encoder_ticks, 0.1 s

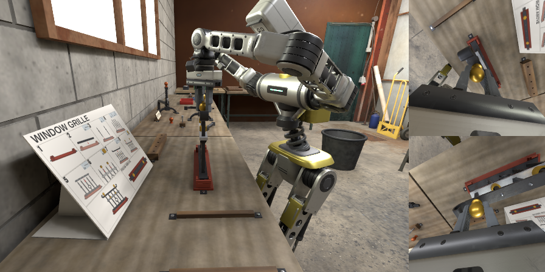R joints 138 45 -115 113 -56 89 89, 364 -180 277, 0 0 -100, 49 87 0, 30. L joints 114 19 -92 83 -68 98 -87, 452 53 276, 0 0 -100, 47 -88 0, 29. Torso joints 416. Base. Camera 729 725 408, -37 -88 -30, -92 38 1
3622,2562,739,3333,1410,3059,3062,30,3343,2267,999,2989,1271,3168,1058,29,416,0,0,2048

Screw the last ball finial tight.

3664,2543,684,3332,1434,3028,3361,0,3318,2267,1036,2988,1245,3193,751,0,416,0,0,2048
